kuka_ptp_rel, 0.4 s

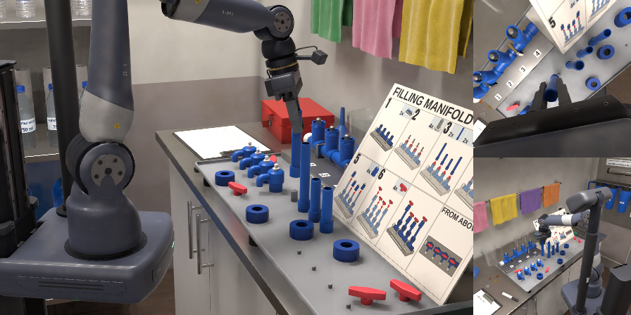R joints -33 15 91 -10 63 41, 433 206 215, 26 -2 -97, -7 -100 0, 20. Torso joints 532. Base. Camera 473 -1126 580, -12 94 -31, 99 13 -1

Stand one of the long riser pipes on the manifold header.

PTP_REL {A1 -7.56, A2 7.53, A3 -16.56, A4 0.12, A5 9.40, A6 1.11}
GRIP(0.2)
